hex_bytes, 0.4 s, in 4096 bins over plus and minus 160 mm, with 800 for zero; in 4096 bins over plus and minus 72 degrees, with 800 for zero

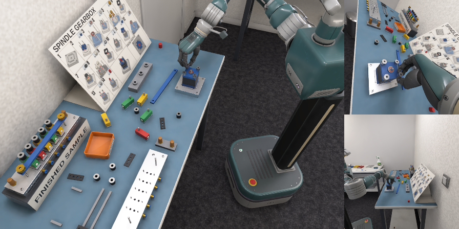R 72 809 902, -5 100 -6, -84 -7 -54, 8, tips 15 36 123, 24 59 125, 6 59 125, -10 42 58, -22 42 52. Base. Camera 915, 0 79 61, 100 0 0

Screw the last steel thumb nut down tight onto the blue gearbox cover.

7FC80A7EF860803802FFF80080D8008007F38008008008008008047F0800800800800800800
